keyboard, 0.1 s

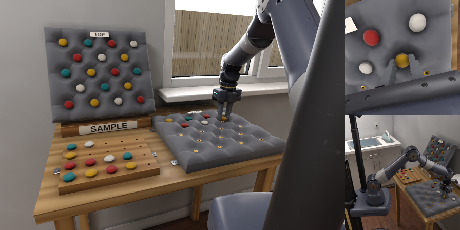R 233 328 832, 0 100 0, 93 0 37, 28. Base. Camera 359, 2 37 93, 100 -5 0

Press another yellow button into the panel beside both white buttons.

> z10
